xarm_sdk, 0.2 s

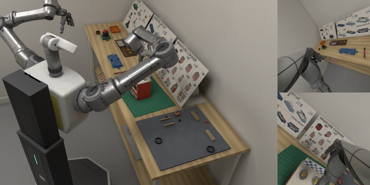R 620 -158 221, 1 -3 -100, 86 -52 2, 71, tips 9 -9 133, 16 109 135, 7 47 80, -11 43 71. L 465 381 378, 0 0 -100, -95 -32 0, 104, tips 9 10 133, 25 -112 135, 6 -113 135, -11 -113 131. Base. Camera -575 -926 1148, 64 44 -63, 59 -81 3
right.set_servo_cartesian([619.5, -158.2, 220.8, 178.7, 1.2, 58.9])
right.set_gripper_position(582)
right.move_thumb(8.9, -9.0, 133.1)
right.move_index(16.4, 109.0, 135.3)
right.move_middle(6.6, 47.3, 80.3)
right.move_ring(-10.7, 43.3, 70.9)
left.set_servo_cartesian([465.2, 381.0, 377.8, 180.0, 0.0, -71.6])
left.set_gripper_position(850)
left.move_thumb(8.8, 9.9, 133.1)
left.move_index(24.9, -112.5, 134.8)
left.move_middle(6.5, -112.6, 135.3)
left.move_ring(-11.4, -113.3, 131.3)
base.move(0.0, 0.0, 0.0)

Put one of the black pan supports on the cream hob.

right.set_servo_cartesian([611.6, -181.9, 222.2, 178.8, 0.7, 58.1])
right.set_gripper_position(490)
right.move_thumb(10.4, 1.3, 134.2)
right.move_index(15.9, 102.6, 135.8)
right.move_middle(6.8, 47.5, 80.2)
right.move_ring(-10.7, 43.3, 71.0)
left.set_servo_cartesian([465.2, 381.1, 377.7, 180.0, 0.0, -71.6])
